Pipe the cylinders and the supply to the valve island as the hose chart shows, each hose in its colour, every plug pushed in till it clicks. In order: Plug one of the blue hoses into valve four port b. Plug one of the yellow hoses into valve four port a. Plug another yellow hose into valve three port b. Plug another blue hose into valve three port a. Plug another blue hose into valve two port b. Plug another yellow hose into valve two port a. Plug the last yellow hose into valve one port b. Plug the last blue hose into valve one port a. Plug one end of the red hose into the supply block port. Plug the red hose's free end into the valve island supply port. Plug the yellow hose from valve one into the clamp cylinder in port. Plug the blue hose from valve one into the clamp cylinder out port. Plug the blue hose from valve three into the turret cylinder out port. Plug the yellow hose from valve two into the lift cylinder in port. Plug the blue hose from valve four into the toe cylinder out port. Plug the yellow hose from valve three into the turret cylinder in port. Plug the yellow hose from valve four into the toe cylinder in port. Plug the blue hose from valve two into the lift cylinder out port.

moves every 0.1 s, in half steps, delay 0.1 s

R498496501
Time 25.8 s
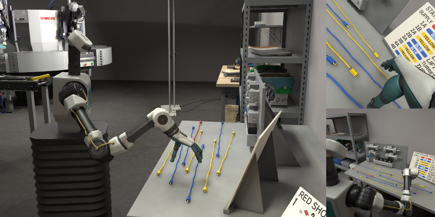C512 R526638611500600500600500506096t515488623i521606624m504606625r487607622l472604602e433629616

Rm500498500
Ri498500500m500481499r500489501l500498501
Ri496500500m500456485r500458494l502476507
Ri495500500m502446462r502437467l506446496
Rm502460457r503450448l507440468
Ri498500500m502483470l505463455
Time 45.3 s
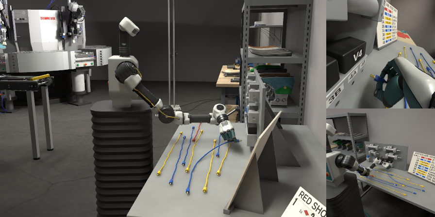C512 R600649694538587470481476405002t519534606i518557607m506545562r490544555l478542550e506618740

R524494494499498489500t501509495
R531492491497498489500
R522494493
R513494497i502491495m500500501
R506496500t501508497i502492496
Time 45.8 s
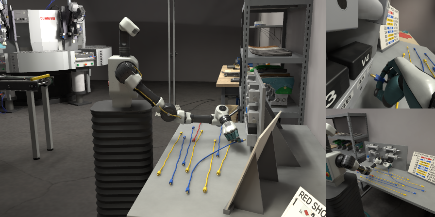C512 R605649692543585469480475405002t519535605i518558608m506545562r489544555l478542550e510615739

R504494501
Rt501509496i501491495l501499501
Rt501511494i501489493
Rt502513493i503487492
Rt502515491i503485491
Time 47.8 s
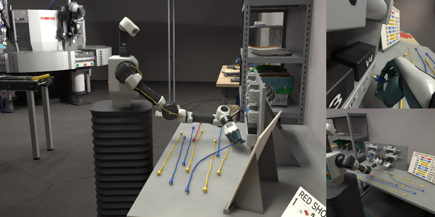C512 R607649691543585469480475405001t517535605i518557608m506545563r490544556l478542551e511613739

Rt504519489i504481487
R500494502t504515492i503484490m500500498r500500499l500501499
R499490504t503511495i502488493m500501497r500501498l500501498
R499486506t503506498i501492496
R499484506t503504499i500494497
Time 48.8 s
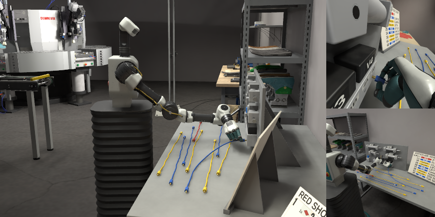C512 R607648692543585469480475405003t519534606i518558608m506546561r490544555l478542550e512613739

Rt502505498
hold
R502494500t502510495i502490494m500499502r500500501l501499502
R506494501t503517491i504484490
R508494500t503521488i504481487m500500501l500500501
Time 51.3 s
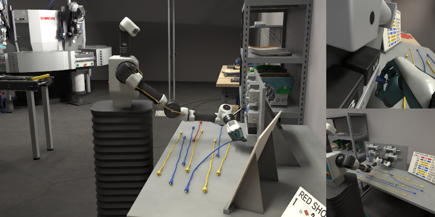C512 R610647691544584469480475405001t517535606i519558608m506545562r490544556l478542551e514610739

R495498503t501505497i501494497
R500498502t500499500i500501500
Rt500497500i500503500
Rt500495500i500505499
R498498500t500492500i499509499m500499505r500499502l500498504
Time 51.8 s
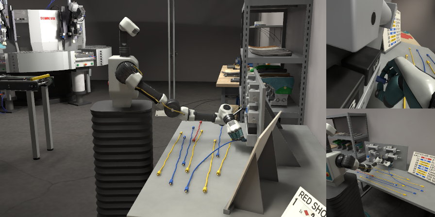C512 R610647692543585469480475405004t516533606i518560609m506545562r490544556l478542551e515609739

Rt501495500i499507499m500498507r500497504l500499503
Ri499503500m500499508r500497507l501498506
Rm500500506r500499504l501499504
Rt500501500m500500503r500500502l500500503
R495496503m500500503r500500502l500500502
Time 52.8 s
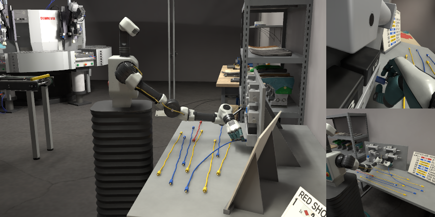C512 R610647691543585469480475405013t517528606i517567608m506544574r490540565l478539559e515609739

R483478508501486502500
R474464512503478503500
R471454515505472505500m500499498
R473454516505466505500
R478452515505464505500
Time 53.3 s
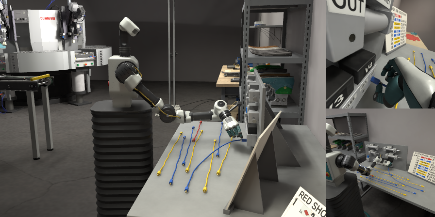C512 R606642694545587478495478403013t517528606i517567608m506544576r490540566l478539560e507618739

R482454516504464507500
R484454514504464507500
R486454515504464507500
R488452515505464505500
R491454520505462505500
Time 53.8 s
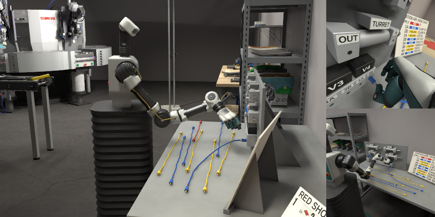C512 R602631698544590497528483405012t517528606i517567608m506543574r490540566l478539560e500623736

R493458527504462507500
R493468537504464507500
R491484551507464506500
R492496548505472505500
R496498526501486502500
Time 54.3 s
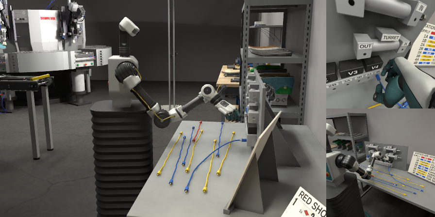C512 R599623707537592515558490420012t517528606i517567608m506543574r490540566l478539560e500623733

R496496507
hold
hold
hold
B500501501
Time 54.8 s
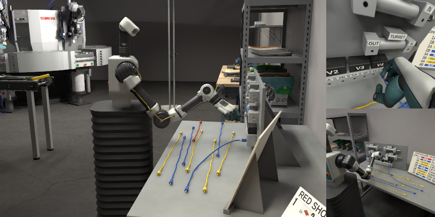C512 R599623710534592517563491423012t517528606i517567608m506543574r490540566l478539560e500624734

B502509511
B506522528
B509535544
B510542553
B510542552
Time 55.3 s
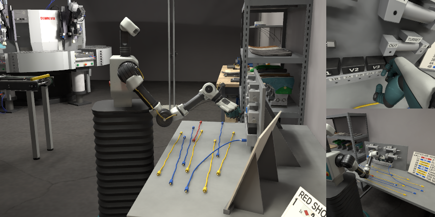C512 R605623729533592521569491428012t517528606i517567608m506543574r490540566l478539560e505624747

B508533542
B505520526
hold
hold
R500500492
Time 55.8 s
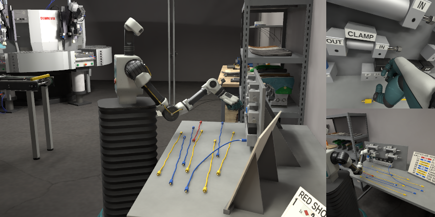C512 R614622767530592523577490437012t517528606i517567608m506543574r490540566l478539560e512624768

hold
hold
hold
hold
hold
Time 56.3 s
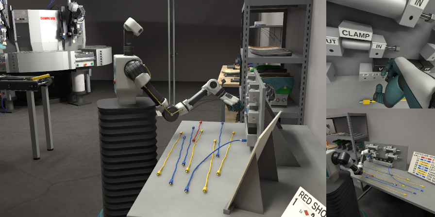C512 R614623766530592524577491437012t517528606i517567608m506543574r490540566l478539560e512624769

hold
hold
R498522510501490502500
R498548518501480504500
R496562517502472507500
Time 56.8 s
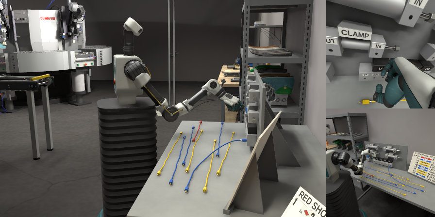C512 R614624765529592525579492439012t517528606i517567608m506543574r490540566l478539560e512624768

R496558517505470505500
R492558515505470505500
R490560514503470505500
R491560510503474505500
R494556507503482505500
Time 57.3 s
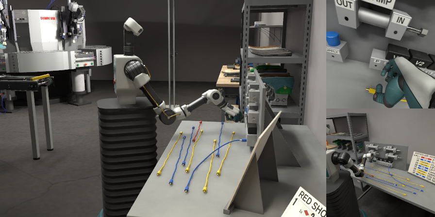C512 R613641770516593534592498462012t517528606i517567608m506543574r490540566l478539560e507627762

R495534503501492502500
hold
hold
hold
R500516502
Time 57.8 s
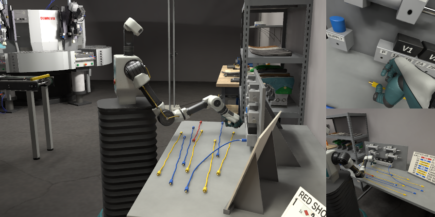C512 R612650770511593536595500470012t517528606i517567608m506543574r490540566l478539560e506628760

R500538500499502498500
R498548501
R498544501500502500500
R498534501500502500500
R498524501
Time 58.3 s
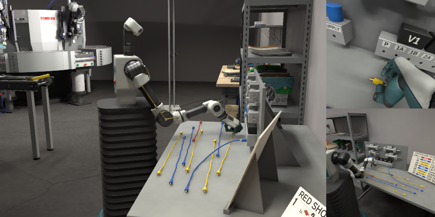C512 R612659770512593535595500469012t517528606i517567608m506543574r490540566l478539560e504630760

R498512501
hold
hold
Rt500504501i500495500
hold
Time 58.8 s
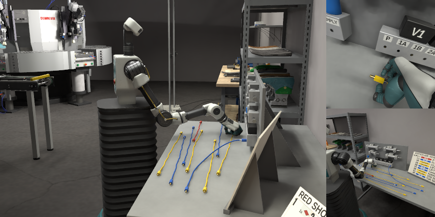C512 R612662770513593535595499468012t517528606i517567608m506543574r490540566l478539560e503630760

Ri501495500
Rt500502500i501495500
Ri501495500
Rt499498500i500497500
Rt500505497i501494496m500500499r500500499l501500499
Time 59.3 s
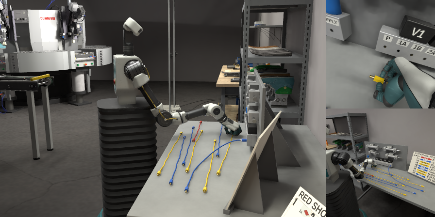C512 R612662770513593535595499468005t518531606i519559608m506543574r490540566l478539560e503630760

Rt501514493i502488492m500500497r500500497l501500497
Rt502520490i504483489m500500497
Rm500500497r500500497l501500497
Rt502519490i504483491m500500497r500500497l501500498
Rt502519490m500500497l500500498
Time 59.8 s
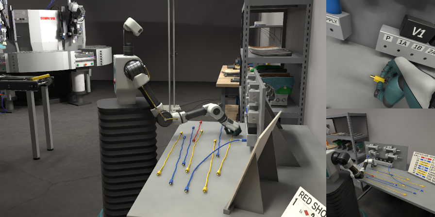C512 R612662770512593535595499468001t518534605i519557606m507543570r490540562l479539556e503630760

Rm500500497r500500497l500500498
R498496501t502519489i504482489m500500497l500500498
R498490501m500500497r500501497l500501498
R500482502t502518490i504484491m500500497l500501498
R500472502t501513492i502487493m500500497r499501498l500501498
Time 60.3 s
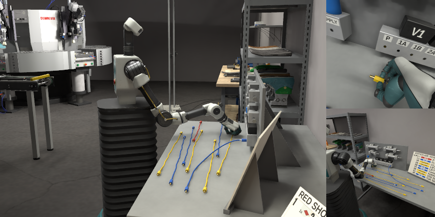C512 R612662770512593535595500468001t518534606i519557607m507543566r491541558l479540553e503630760

R497466497500504502500t501509495i502491496r499501498l500501498
R493462488497512503500t501508495i501492496m500501498
R487462476494522507500r500501499l500501499
R484468467492528508500m500502499r500502499
R482474458492530508500t502509495i501491496m500501500
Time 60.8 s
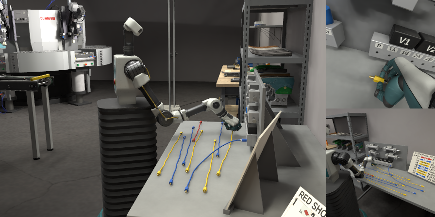C512 R610653765513594530589502455002t518534606i520558607m507545562r490542556l478542550e504629761

R481478454490532508500t502512493i501489494r500501500
R479480451488534507500t502511494i501489495
R481484454488536507500t502512493i501489494
R483486454488536505500t502514492i502487493
R482488456487536503500t502516490i502485491
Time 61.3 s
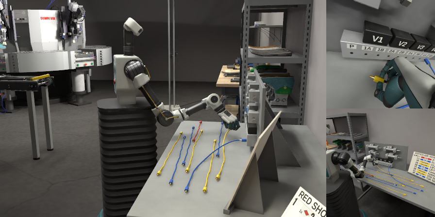C512 R606649753515597519573502432002t518534606i519557607m507545562r490543556l478542550e504629761

R483488454485536500500t502515491i503486493
R483490454486534498500t502512493i502489495
R485490455484534496500t501511494i502490496
R485492455483534496500t501509495i501492496
R484492457483532494500
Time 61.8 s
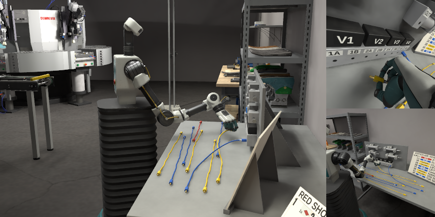C512 R603648740519598501548491413002t518534606i520558608m507545562r490543556l478542550e505629760

R485494455484532492500
R485494453482532491500
R487494453480530489500
R488494451479528486500
R488498451477526484500
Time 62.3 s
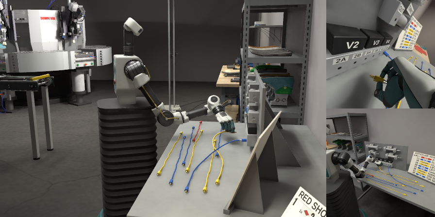C512 R600646727525595479520474406003t518534606i518558607m507545562r490543556l478542550e505629759

R488498450477526484500
R490498448477524484500
R496498443476524481500
R501502440476522481500
R508504442480518482500
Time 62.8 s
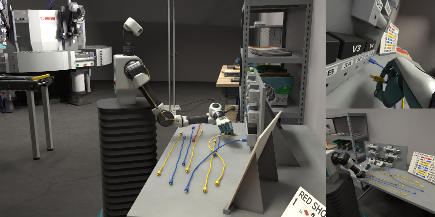C512 R599647710531582452491452413003t518534606i518558607m507545562r490543556l478542550e506628754

R523506450485512488500
R525504467491508494500
R512500485
hold
hold
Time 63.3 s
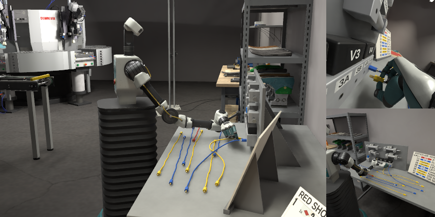C512 R603648702532576444483446417003t519534606i518558607m507545562r490543556l478542550e511624752

hold
R508492500500498498500
R519488499
R521488499
R514494502
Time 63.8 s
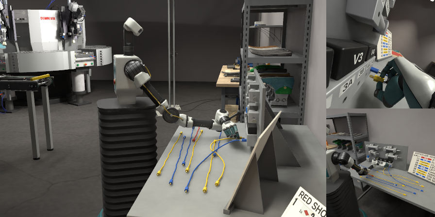C512 R605647701533576444483447417003t519534606i518558607m507545562r490543556l478542550e513623752

R508496500
R506496500
hold
hold
hold
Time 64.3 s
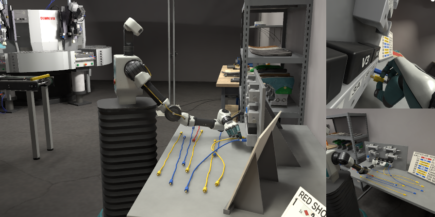C512 R608647701533576444483447417003t519534606i518558607m507545562r490543556l478542550e516620753

R500494502t500507496i501494498
R499492504t500505497i501496499
R501492502t500504497i500497499
Rt500503498m500500501l500500501
R502494500t500502498i500497499r500500501
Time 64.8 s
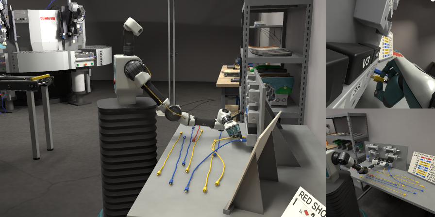C512 R608647701533576444483447417003t518534606i518559608m507545563r490543556l478542551e516620753

Rm500499502r500499502l501499502
Rt500501499m500499503r500499502l501499502
Rr500499502
Rt501502499
Rt501504498i501495498
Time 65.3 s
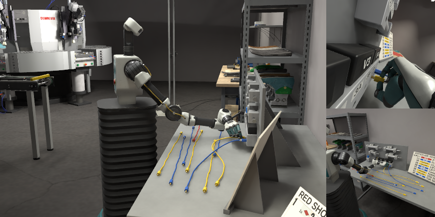C512 R609646701533576444483447417003t518534606i518559608m507544566r490542558l479541553e517620753

R502496500t501510495i502489494l500500501
R506496500t502517490i504483489
R508496500t503520488i504481488m500501499r500501499l500500499
R510496501t503521487m500501498r500501498l500501498
R512494501m500501498
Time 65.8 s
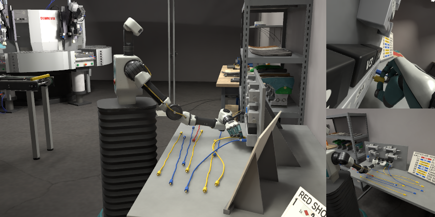C512 R610647701533576444483447417002t517534605i519557607m507545565r490543558l478541552e518618754

R516494502i504481488m500500498r499501498
R518494502
R518494501
R518494502
R516494502
